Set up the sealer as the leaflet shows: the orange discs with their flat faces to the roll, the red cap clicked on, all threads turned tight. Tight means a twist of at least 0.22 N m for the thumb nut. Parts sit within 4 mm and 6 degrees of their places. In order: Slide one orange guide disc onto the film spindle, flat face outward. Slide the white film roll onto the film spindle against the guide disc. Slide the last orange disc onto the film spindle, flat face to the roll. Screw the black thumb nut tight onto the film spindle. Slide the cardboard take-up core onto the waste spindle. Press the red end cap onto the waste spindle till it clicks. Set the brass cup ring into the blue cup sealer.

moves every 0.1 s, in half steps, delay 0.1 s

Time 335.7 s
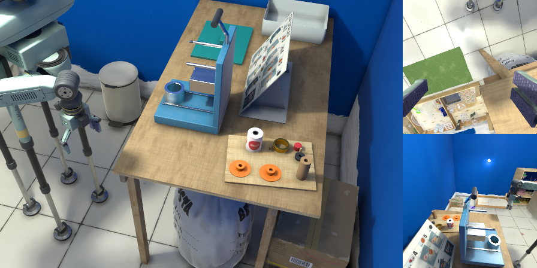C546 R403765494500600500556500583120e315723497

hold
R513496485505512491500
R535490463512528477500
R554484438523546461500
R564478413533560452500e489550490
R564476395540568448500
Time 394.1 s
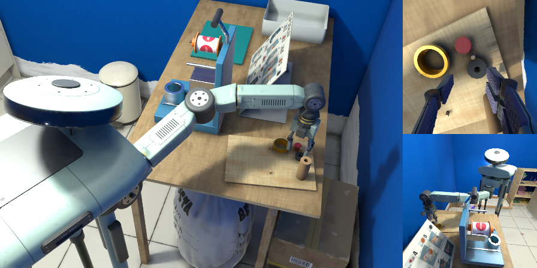C546 R594782503498600500587501451052e505731501

R508506502
hold
hold
R499512502
R499524502
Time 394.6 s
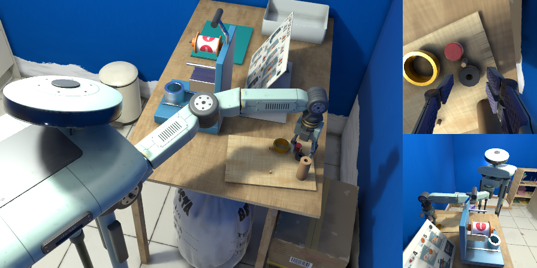C546 R596785503500600500588500452052e507732499

R499528502
R497522501
hold
R500502500
hold
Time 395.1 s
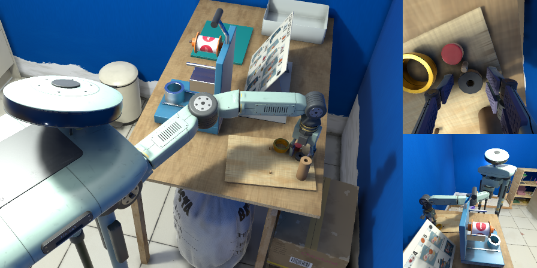C546 R596790504500600500588500452052e506735501

R500500500500500500477
hold
hold
hold
hold
hold
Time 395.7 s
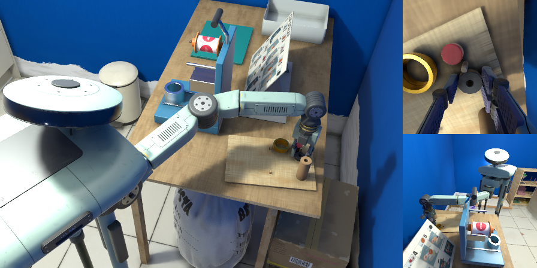C546 R596790504500600500588500452036e506735501

hold
R502500501500500500492
hold
R500500500
hold
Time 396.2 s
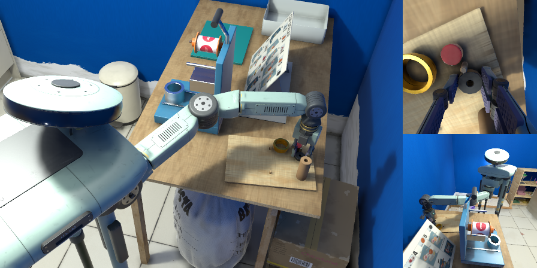C546 R596790504500600500587500452036e506735501

hold
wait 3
R500472500
R498442499
R485418495500498500500
R470412490500492500500
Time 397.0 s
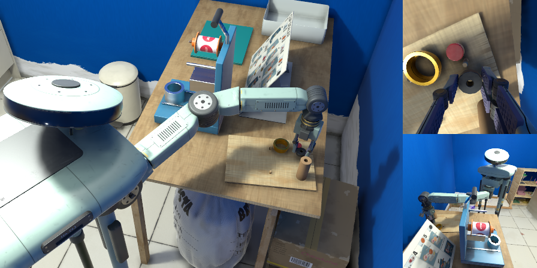C546 R596782503500600500588500452036e506732500

R445404488499482497500
R423402485496470492500
R408408487490458484500e386450560
R402414491487448477500e368468564
R398420496481442473500e349468556
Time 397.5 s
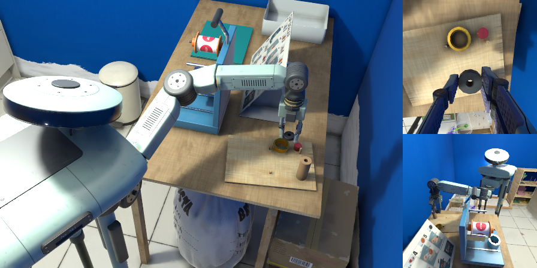C546 R577757500510599498597490476036e487717509

R395422500476442471500
R391426507472444470500
R391430513470446469500
R390432521466446470500
R390436527462448473500
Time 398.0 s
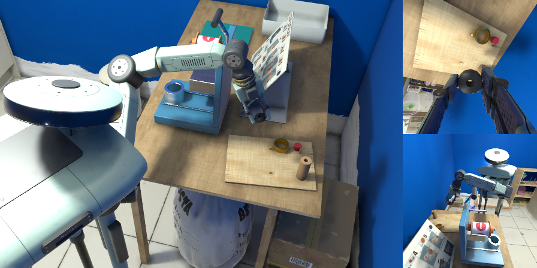C546 R549737501541591490587464532036e444711519

R391440538458450474500e351548492
R390442546454452473500e359564486
R391448557452454472500e373570478
R397454565452458474500e389572472
R400458575447460474500e408574472
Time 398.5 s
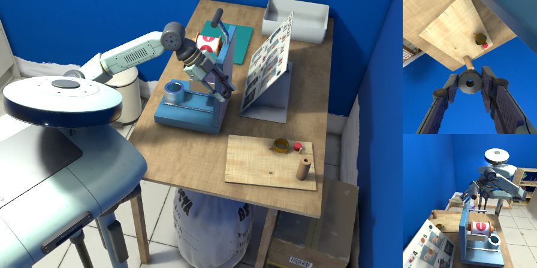C546 R519722513568571483552468579036e404724515

R406464583445464476500
R408472596441466475500
R419480602440470476500
R426486611438474478500
R436494612440478478500
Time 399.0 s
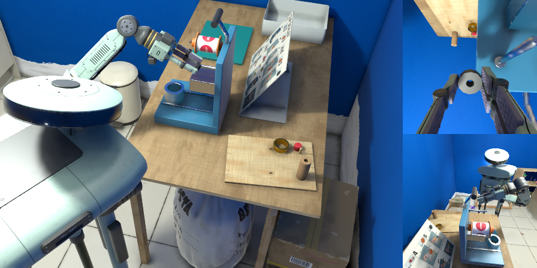C546 R495714537588542477521509597036e385743508

R447504619438480478500e509554511
R455514626436484477500e524552523
R470524625442490479500e540538532
R483532623449492481500e553528538
R496542615463494486500e562522541
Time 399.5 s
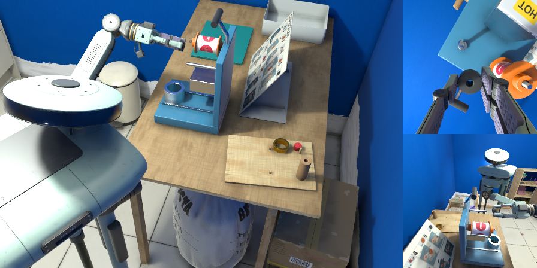C546 R483717570596510475515557581036e390755513

R508546599478498491500
R514540572489498494500
R517528544496498499500
R510516520
hold
